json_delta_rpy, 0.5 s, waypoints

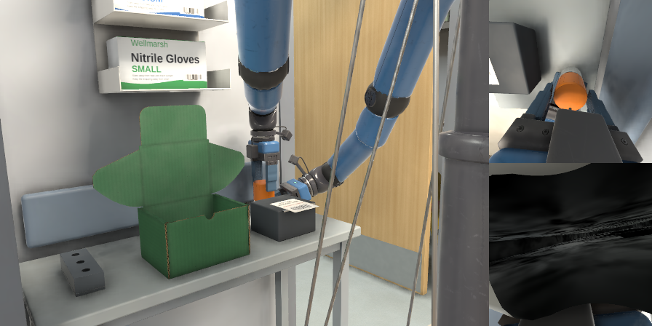R 537 -130 25, 32 88 -34, -94 34 0, 57. L 538 -128 89, 0 0 -100, 99 -15 0, 66. Base. Camera -328 538 333, 81 -56 -16, -57 -82 -3

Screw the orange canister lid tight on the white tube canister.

{"right": {"position": {"x": 0.2, "y": 0.8, "z": -0.2}, "rotation": {"roll": 0.1, "pitch": 0.2, "yaw": -0.6}, "grip": 0.50}, "left": {"position": {"x": -0.4, "y": 0.2, "z": 0.6}, "rotation": {"roll": 0.0, "pitch": 0.0, "yaw": 37.4}, "grip": 0.27}, "base": {"forward": 0.4, "left": -0.6, "turn_left": 0.0}}
